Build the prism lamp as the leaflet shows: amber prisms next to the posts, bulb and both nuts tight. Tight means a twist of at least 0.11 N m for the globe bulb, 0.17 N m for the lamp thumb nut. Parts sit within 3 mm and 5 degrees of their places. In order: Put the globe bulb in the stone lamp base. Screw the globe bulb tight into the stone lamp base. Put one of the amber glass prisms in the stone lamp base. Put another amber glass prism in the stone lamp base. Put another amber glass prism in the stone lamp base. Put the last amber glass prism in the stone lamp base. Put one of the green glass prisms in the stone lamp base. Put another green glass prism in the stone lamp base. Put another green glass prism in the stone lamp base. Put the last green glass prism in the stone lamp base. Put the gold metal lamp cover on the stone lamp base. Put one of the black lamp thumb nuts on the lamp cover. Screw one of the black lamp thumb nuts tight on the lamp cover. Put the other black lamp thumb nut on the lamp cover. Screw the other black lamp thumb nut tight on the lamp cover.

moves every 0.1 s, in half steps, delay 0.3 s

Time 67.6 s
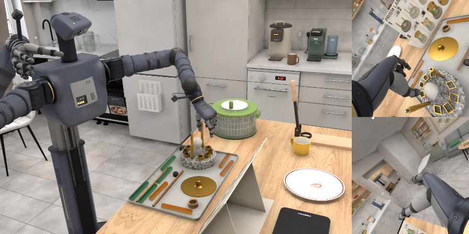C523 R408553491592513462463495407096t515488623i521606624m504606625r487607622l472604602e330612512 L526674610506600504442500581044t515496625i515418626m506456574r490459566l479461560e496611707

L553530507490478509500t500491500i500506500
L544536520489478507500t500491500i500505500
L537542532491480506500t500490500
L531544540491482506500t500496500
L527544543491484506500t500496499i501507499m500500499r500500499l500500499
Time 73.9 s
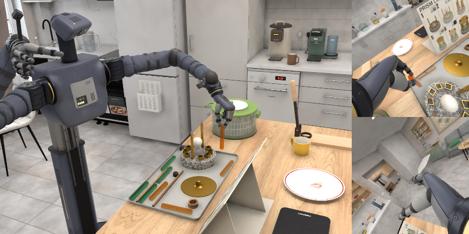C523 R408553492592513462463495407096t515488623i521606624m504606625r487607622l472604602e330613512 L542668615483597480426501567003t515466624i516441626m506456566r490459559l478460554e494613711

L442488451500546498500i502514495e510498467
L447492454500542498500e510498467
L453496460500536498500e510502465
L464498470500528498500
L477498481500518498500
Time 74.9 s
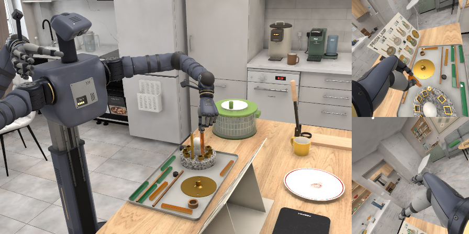C523 R408553491592513462463495407096t515488623i521606624m504606625r487607622l472604602e330613512 L519663595479598493482503598003t515466625i516441625m506455563r490457556l478458551e499614697

hold
hold
L496508516502502500500
L491516531
L491522537504502499500
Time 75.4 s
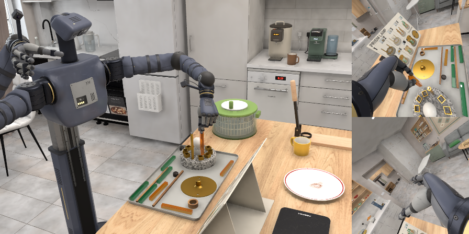C523 R408553491592513462463495407096t515488623i521606624m504606625r487607622l472604602e330613512 L519663595479597493481503598003t515466625i516441625m506455563r490457556l478458551e499614697

L493524531
L496522517
L500518506
L500516500
L500518498
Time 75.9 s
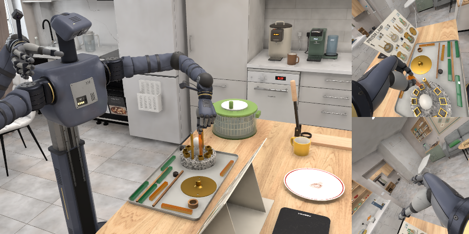C523 R408553492592513462463495407096t515488623i521606624m504606625r487607622l472604602e330613512 L517668602479598495483501599003t515466625i516441625m506455563r490457556l478458551e498615702

L498518499
L500518500
hold
L500504500
hold
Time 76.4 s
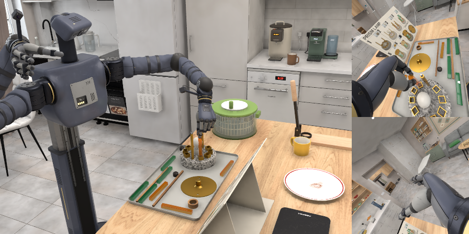C523 R408553491592513462463495407096t515488623i521606624m504606625r487607622l472604602e330613512 L517673603479598496483501599003t515466625i516441625m506455563r490457556l478458551e497617703

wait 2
Lt501493498i501507498
Lt499500500i500501500
Lt500502500i500498500
Lt500503500i500497500
Lt500503500i499496500
Lt500504500i499496500m500500502r500501502l500501501
Lt500503500m500501506r500502504l501502505
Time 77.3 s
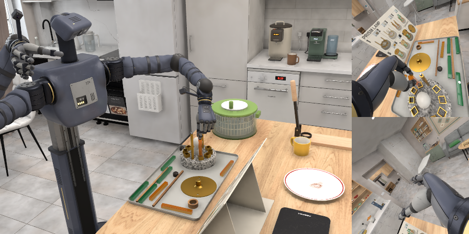C523 R408553492592513462463495407096t515488623i521606624m504606625r487607622l472604602e330613512 L517674603479598496483501599005t515468625i516440626m506455563r490457556l478458551e497618703

Lt500501500m500501504r500501503l500501503
Lm500501507r500503504l501501506
Lr500501505l501501504
L500488500m500500505
L500468500r500499503l500500502
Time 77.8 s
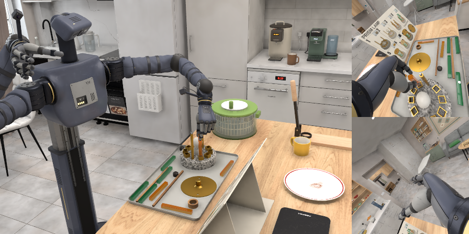C523 R408553492592513462463495407096t515488623i521606624m504606625r487607622l472604602e330613512 L517674603479598496483501599011t515471625i515435626m507456568r490459560l478460555e497618703

L490466486500504494500m500500502r500500502l500500501e503478495
L471484458499510486500
L454508431497514480500
L448528416498516478500
L444538409498518474500
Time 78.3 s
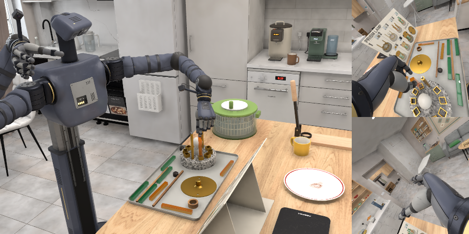C523 R408553492592513462463495407096t515488623i521606624m504606625r487607622l472604602e330613512 L516669601482598496485501599010t515471625i515435626m507456573r490460565l479461559e498615702

L442542409498520474500e510500417
L443540411496520474500
L445540413495520472500
L441542414495518472500
L443542411496518474500
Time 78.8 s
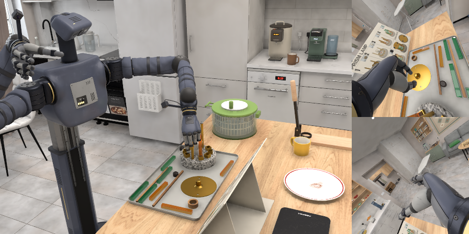C523 R408553491592513462463495407096t515488623i521606624m504606625r487607622l472604602e330613512 L501679575506600495504505600010t515471625i515435626m507456574r490460566l479461559e501615680

L444542411496518474500e481522402
L444542411495520472500
L443542413495520472500
L444544415498518474500
L446540417498518474500
